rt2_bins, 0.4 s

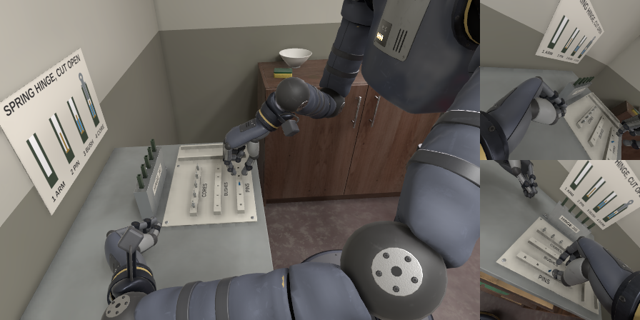R 413 -29 58, 9 0 -100, 100 -3 9, 3, tips 15 34 124, 16 60 125, 7 44 74, -10 41 66, -21 39 60. L 592 140 69, -37 -86 -34, -92 40 0, 0, tips 13 -39 123, 21 -48 125, 4 -49 125, -12 -51 122, -28 -53 110. Base. Camera 436 547 499, -4 -81 -58, -100 7 -3

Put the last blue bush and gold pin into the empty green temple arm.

0 128 128 126 128 128 128 247 128 128 128 128 128 128 128 128 128 128 128 128 128 128 128 128 128 128 128 128 128 255 128 128 128 128 128 128 128 128 128 128 128 128 128 128 128 128 128 128
